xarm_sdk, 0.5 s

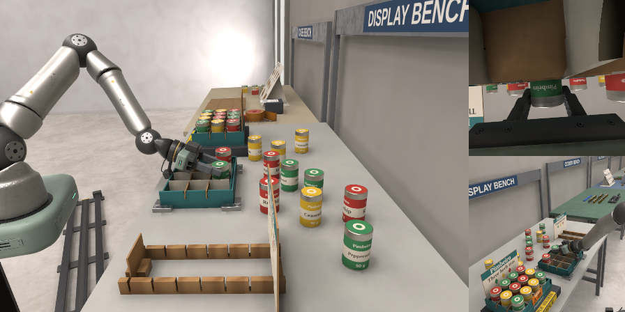R 587 12 79, 87 -31 -38, 34 94 0, 50. Base. Camera 467 -835 449, 18 91 -36, 98 -21 -5
arm.set_servo_cartesian([586.7, 12.3, 78.6, 179.6, 67.9, 159.7])
arm.set_gripper_position(390)
base.move(0.0, 0.0, 0.0)

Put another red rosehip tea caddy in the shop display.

arm.set_servo_cartesian([586.7, 12.0, 80.5, 180.2, 68.3, 159.9])
arm.set_gripper_position(506)
